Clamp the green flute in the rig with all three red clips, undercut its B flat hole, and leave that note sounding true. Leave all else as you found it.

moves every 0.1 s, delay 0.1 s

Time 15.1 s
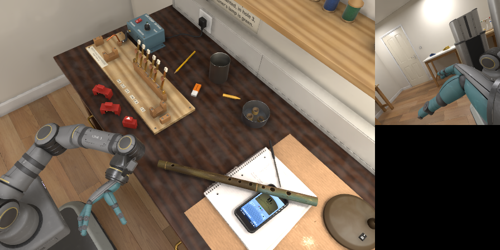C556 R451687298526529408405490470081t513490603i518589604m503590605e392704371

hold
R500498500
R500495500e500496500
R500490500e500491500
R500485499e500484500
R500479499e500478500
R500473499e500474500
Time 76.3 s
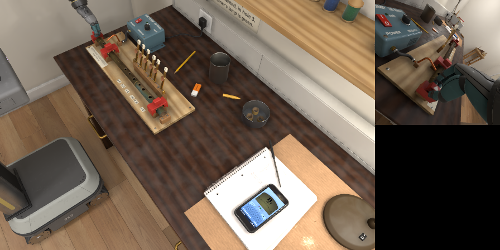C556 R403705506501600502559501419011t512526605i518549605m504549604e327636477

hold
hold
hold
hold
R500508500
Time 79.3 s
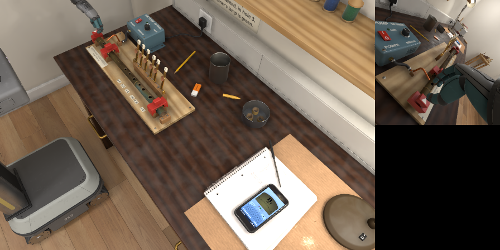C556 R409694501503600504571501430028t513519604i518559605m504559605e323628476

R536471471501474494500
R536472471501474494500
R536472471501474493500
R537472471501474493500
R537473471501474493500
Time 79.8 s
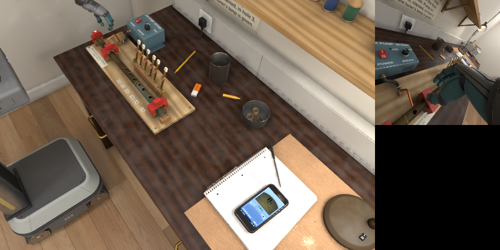C556 R423683491508599508590496457028t513519604i518559605m504559605e324614471

R538473471500474492500
R538475470500474492500
R539476470499474492500
R539478469499474492500
R540479470499475492500
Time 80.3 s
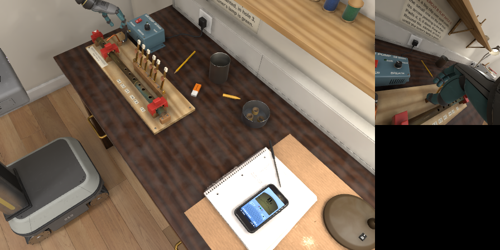C556 R439674480514598512599486492028t513519604i518559605m504559605e336599459

R540481470499475492500
R539482471499476492500
R537484473499477492500
R535486474499479492500
R534491475499480492500
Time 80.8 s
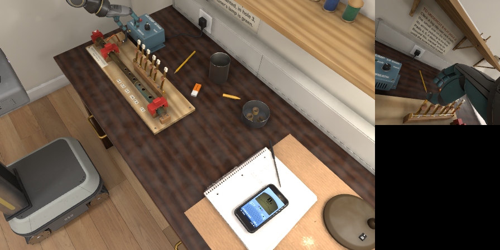C556 R451670471519597515596479519028t513519604i518559605m504559605e355589435

R534496474499480492500
R535502474499479492500
R536509473499478491500
R535513473499478491500
R530516477499481492500
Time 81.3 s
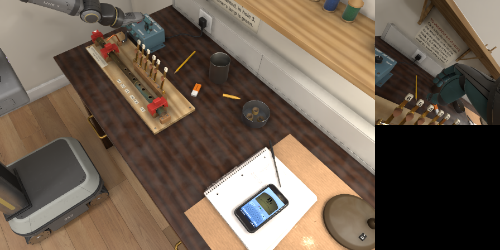C556 R465672461525595518583470547028t513519604i518559605m504559605e371597409

R523515481500485493500
R514512488500490495500
hold
R503504497
hold
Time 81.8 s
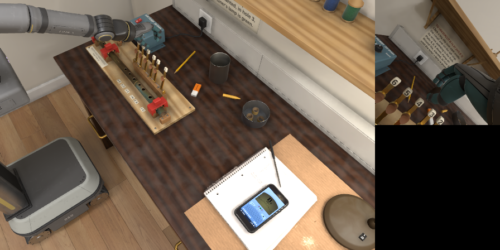C556 R470676457528594520575466556028t513519604i518559605m504559605e377607396

hold
hold
hold
hold
hold
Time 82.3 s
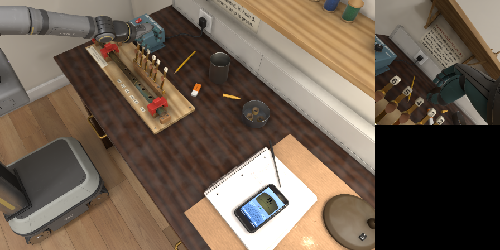C556 R470676457528594520575466556028t513519604i518559605m504559605e378608395

R499500501
R499501502
hold
hold
hold
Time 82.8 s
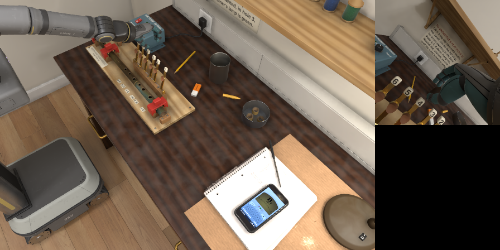C556 R470676458528594520575466556028t513519604i518559605m504559605e378608396

hold
Rt502501500i500502500
Rt519510499i500513501m499508502
Rt538526490i502535495m499526503
Rt541542477i504549484m500552494
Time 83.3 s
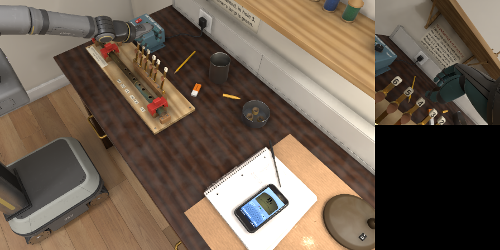C556 R470676458528594520575466556031t532528603i518574606m503569608e378608396

Rt523551465i503541481m500554484
Rt499546465i502523485m501537482
Rt488530477i501510492m501517488
Rt493512490i500502498
Rt496499501i496487511m500489508
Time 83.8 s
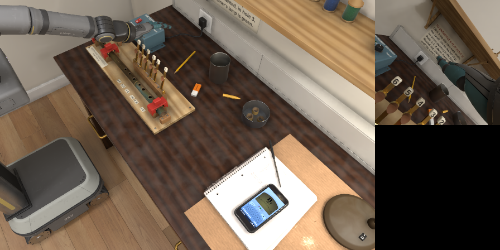C556 R470676458528594520575466556022t550585563i522615587m504624591e378608396

Rt496485509i492460521m499450515
Rt487473511i493436518m500420492
Rt478464505i497439507m502430463
R500499500t474465496i500462498m503463459
Rt483478496i501484497
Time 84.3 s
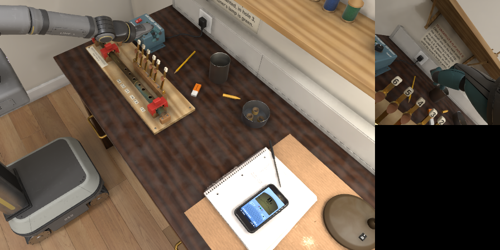C556 R470676458528594520575466556000t529551572i514546606m505538571e378608396

Rt490488496i501493498
Rt496495498i500497499m500499497
R499504499i500499500
R498515498500499500500t499499499i500499500
R496525496t498499499
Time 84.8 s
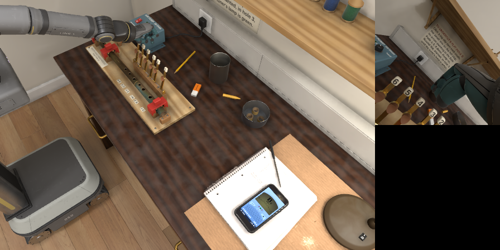C556 R470677458528594521575466556000t519538568i514541605m505536563e378608395

R495530496
R492526494
R486513490
R479501484
R471493479
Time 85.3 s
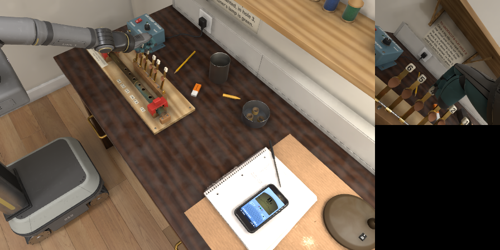C556 R465684454528594521575465557000t517537567i515540604m505536563e378611391

R465494474
R462499472
R469500477
R488489492499499501500
R509479510
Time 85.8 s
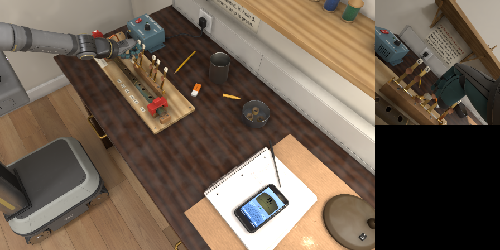C556 R455682446528594521575466557000t517537567i515540604m505536563e370606382

R524477528
R529484540
R527498547500500500500
R520511545
R509523532
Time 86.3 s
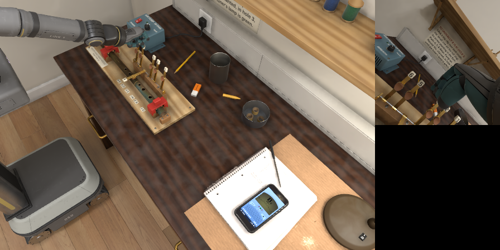C556 R463679459527594520575467557000t517537567i515540604m505536563e376605395

R497525515
R486516499
R477503487
R470495479
R465494475
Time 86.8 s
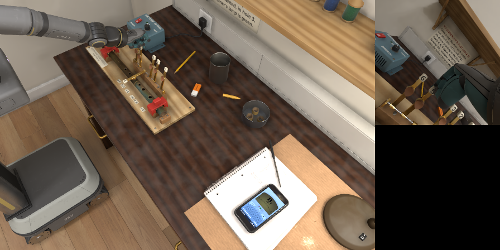C556 R458684459527594520575466557000t517537567i515540604m505536563e376605395

R462500472
R469500477
R488490492
R508479510
R524477527
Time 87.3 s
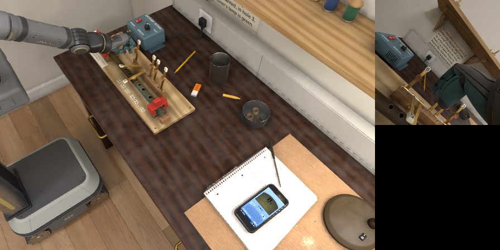C556 R451680454527594520575466557000t517537567i515540604m505536563e369601388

R530484539
R528498546
R521511544
R509523531
R498525515
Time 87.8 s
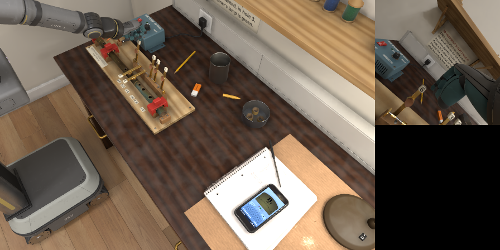C556 R459682469527594520575466557000t517537567i515540604m505536563e376603402

R487516498e501503494
R478504487
R470495479
R465494474
R461500472
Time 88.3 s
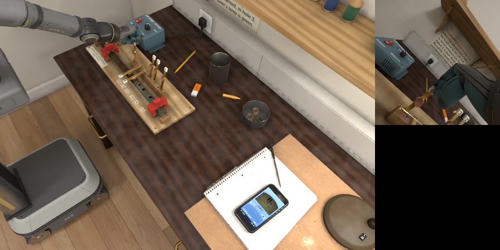C556 R451683464527594520575466557000t517537567i515540604m505536563e373601398

R465504474
R475505482
hold
hold
hold
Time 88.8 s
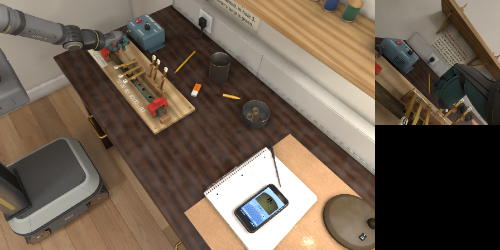C556 R442685458527594520575466557000t517537567i515540604m505536563e368598391

hold
hold
hold
R500489506
R499480515501500499500
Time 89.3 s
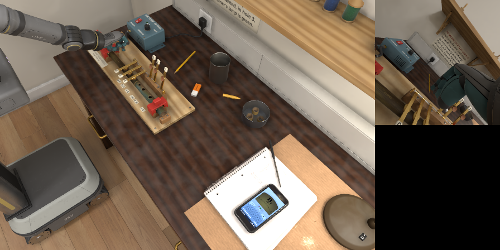C556 R442684458527594520575466557000t517537567i515540604m505536563e368598391

R500478534502500498500
R502483551502500497500
R504493564503500496500
R505500570503500496500
R506507572503500496500
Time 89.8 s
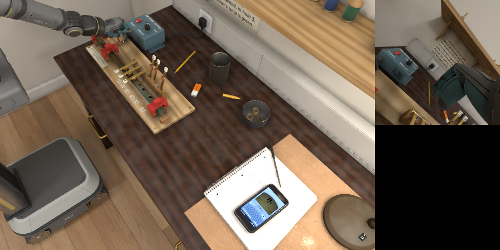C556 R443679475530593523573462556000t517537567i515540604m505536563e369595404

R506512572503500496500e522520550
R506516572503500496500e522526549
R505519571503500495500e521531548
R505521570503500495500e519535549
R505523569503500495500e516539549
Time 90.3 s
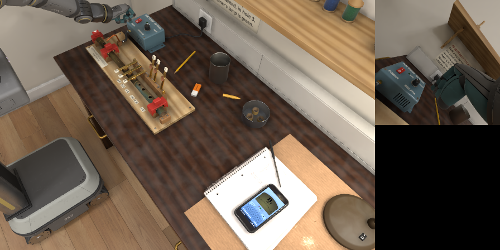C556 R445685504535590527571456555000t517537567i515540604m505536563e377604423

R505524566503500496500
R505524561503500496500
R504521549
R503517537502501497500
R502511523
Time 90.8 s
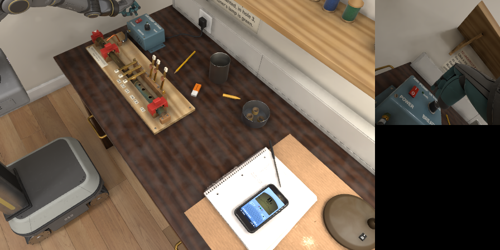C556 R447693524539587529569451553000t517537567i515540604m505536563e380618439

R502506513
hold
hold
R500500501
hold
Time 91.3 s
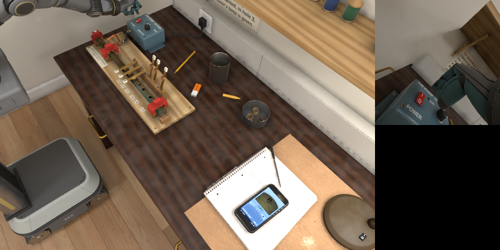C556 R447694527540587530569450553000t517537567i515540604m505536563e380621441

hold
hold
hold
hold
R501499499
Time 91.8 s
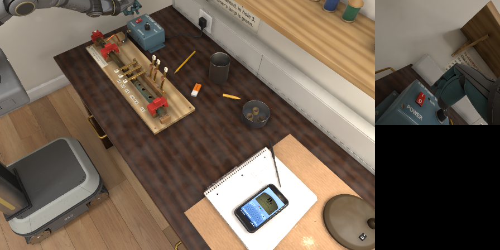C556 R447694527540587530569450553000t517537567i515540604m505536563e380621442

hold
hold
R501508499
R500516500
R500522500
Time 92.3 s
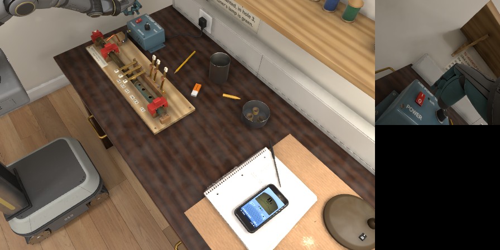C556 R447696527540587530569450552000t517537567i515540604m505536563e380622442

R500522501
R500519500
R500516500
R500514499
R500511500
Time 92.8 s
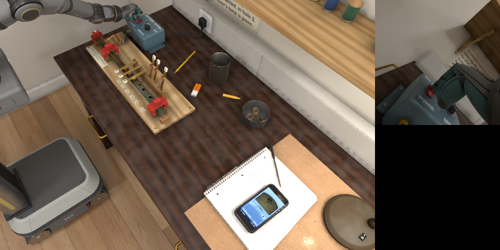C556 R447702527540586530569450552000t517537567i514540605m505536563e381627443

R501512500
R501507500
R500496499500499501500
R500482499
R501463500i500497499e495473493
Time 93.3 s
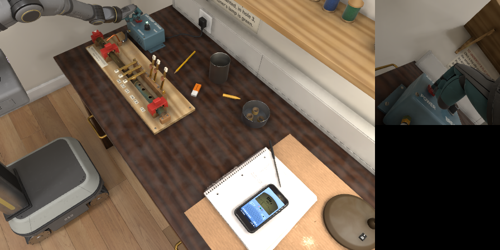C556 R447701527540587530569450553000t517537567i514540605m505536563e381627443

R500447500e490463492
R500453499i500501500
Ri500501500
R500486499
hold
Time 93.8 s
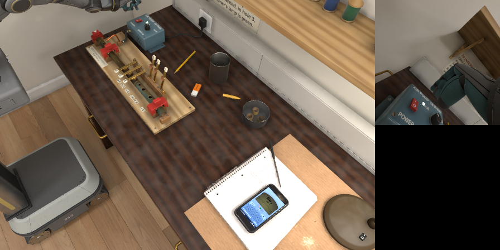C556 R447688527540587530569450553000t517537567i515538604m505536563e379618440

Ri500501501
hold
hold
Rt500500507i499507502
Rt499493524i498523504
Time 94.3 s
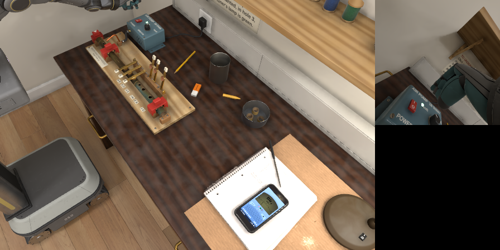C556 R447688527540587530569450553000t517537569i515541605m505536563e378617440

Rt497473536i498539502
Rt496458529i499541498
Rt497463514i500529496
Rt498475500
Rt499488497
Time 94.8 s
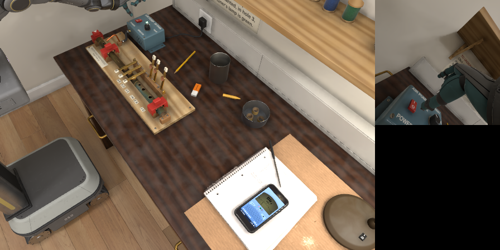C556 R447688527540587530569450553056t513494604i513588604m505536563e378617440

Rt500494498
hold
hold
hold
hold
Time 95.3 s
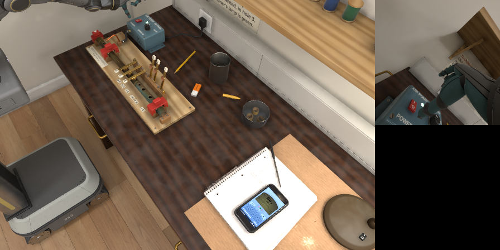C556 R447688527540587530569450553060t513490603i513589604m505536563e378617440

hold
hold
R503499489499504503500t500507501i500492501
R506499479499507507500t500511498i500486494
R510498468498511511500t500515492i500484489
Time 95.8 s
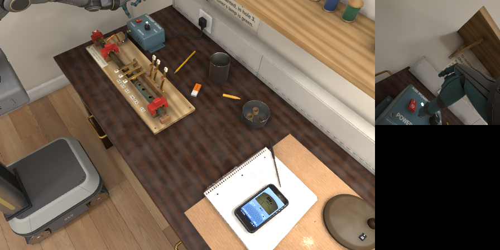C556 R448688524538588528572453551045t513498603i513577602m505536563e378616440

R511497464498512512500t500514487i500488487
R509497471498509510500t500511489i500490492
R505498482499506506500t500511493i501490497
Rt500510498i501490500
Rt501512499i501493500
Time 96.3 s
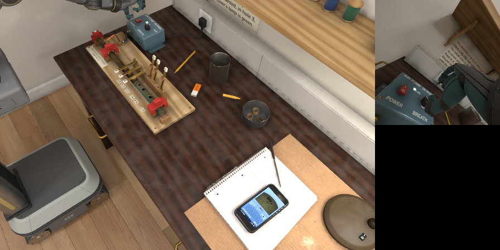C556 R450687515531592524581461544021t513515591i514561592m505536563e376611439

Ri500495500
Rt500501500i500499499
Rt500496500i501496499m500500498
Rt500497500i500498500m500501500
Rt500503500 B500497500
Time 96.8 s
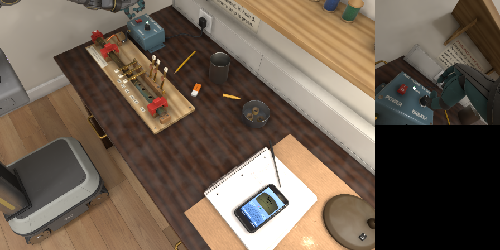C556 R450687515531592523581462544014t514519591i515555591m505536562e375611439

Rt501504500m500500501 B501492500
Rt500500499i500499500 B502484500
Rt500502499i501495499m500500499 B503477500
Rt500501500i500499500m500501500 B504469500
Rt500503500i500498499m500500499 B505462500
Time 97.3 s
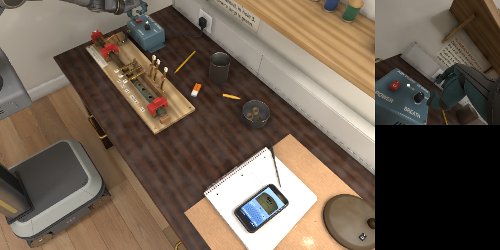C556 R458687508531592523581461544009t514523590i515553591m505537562e381611433

Rt500501500i499502500m500500501 B506455500
B506450500
B507444500
B508439500
B508434500
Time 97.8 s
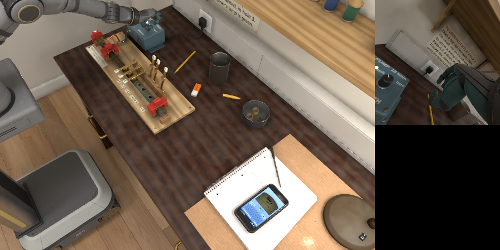C556 R474687491531592523581461544009t514524590i515555591m505537563e399611415

B509430500
B509427500
B510424500
B509422500
B510421500
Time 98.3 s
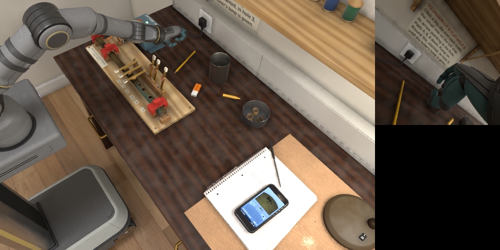C556 R503687461531592523581462544009t514524590i515555591m505537563e425611388

B510421500
B510421501
B509422501
B509424500
B509427500
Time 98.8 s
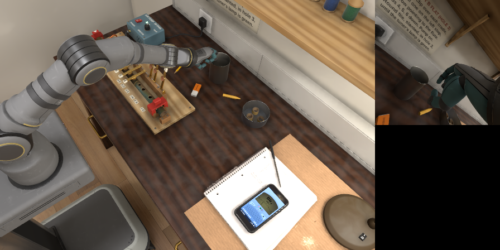C556 R530687433531592523581461544009t514524590i515555591m505537563e452611360

B509430500
B509434500
B508439500
B507444500
B506449500
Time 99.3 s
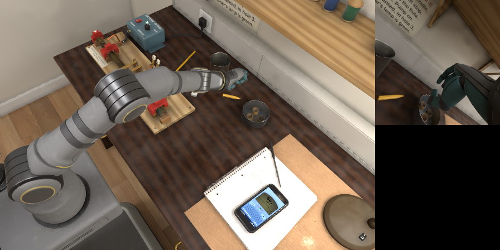C556 R551687411531592523581462544009t514524590i515555591m505537563e475611337

B506455500
B505462500
B504469500
B503477500
B502484500
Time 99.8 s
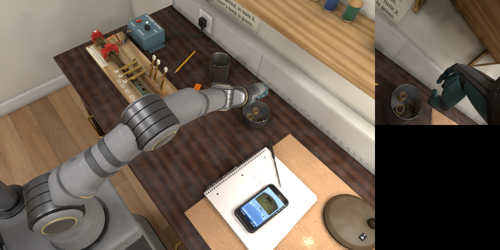C556 R563687399531592523581462544009t514524590i515555591m505537563e487611324

B501492500
hold
hold
hold
hold
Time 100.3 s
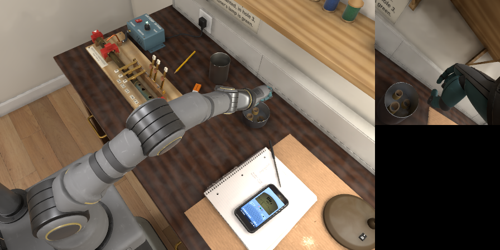C556 R564687399531592523581461544009t514524590i515555591m505537563e489611323

R501500497500501501500
R504504486499504504500
R508510473498508508500
R512520459496513512500
R514529450495517514500
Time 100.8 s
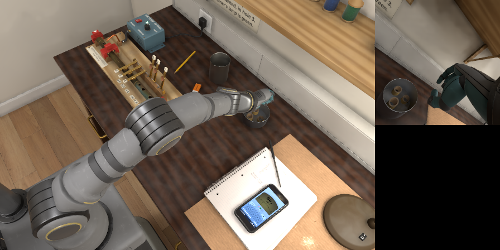C556 R565690393527594520586467539009t514524590i515555591m505537563e488610323

R515535446494519515500e505507500
R516539444493520515500
R516541445493520515500
R514540448493519514500
R511534457493516512500
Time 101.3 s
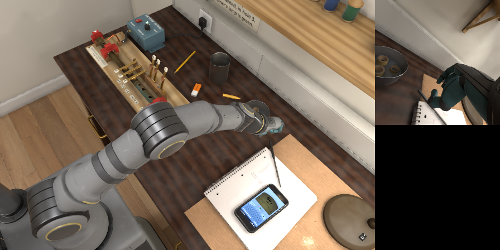C556 R571704373512599507597487518009t514524590i515555591m505537563e492615321

R508526467494513510500
R506517478496509506500
R504510486498506504500
hold
hold
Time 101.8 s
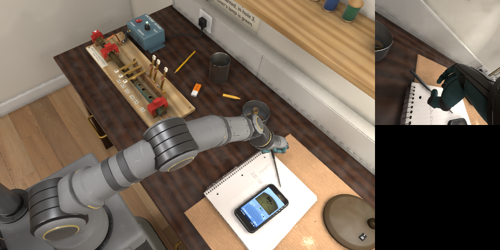C556 R573711363504600501600496507009t514524590i515555591m505537563e495620318

hold
hold
R506513504499501500500
R511525508499502500500
R511532508
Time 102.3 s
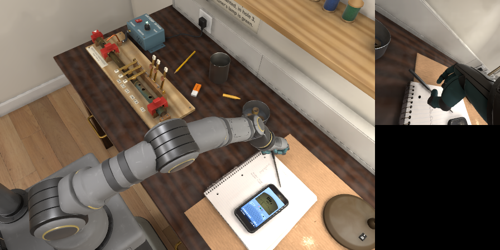C556 R575715364503600500600497505009t514524590i515555591m505537563e496623319

R508530506
R504522503
R502514501
R501508500
hold
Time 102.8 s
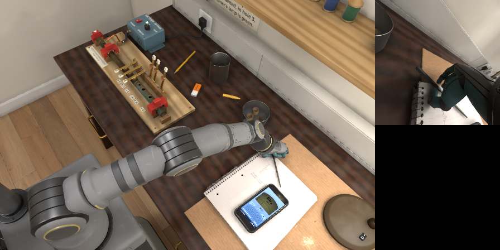C556 R576722366503600500600497504009t514524590i515555591m505537563e498632321

Rt500500501
hold
Rt501500501
hold
Rt501502501i500498500
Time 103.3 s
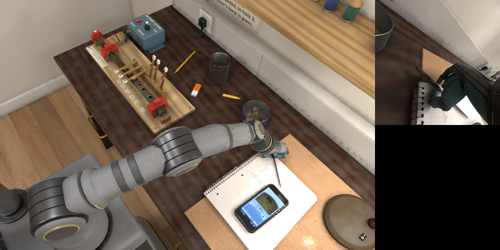C556 R576722366503600500600497504009t514524590i515555591m505537563e498632321

Rt500504501i500496501
Ri500496501
Ri500495500
Ri500500499
hold
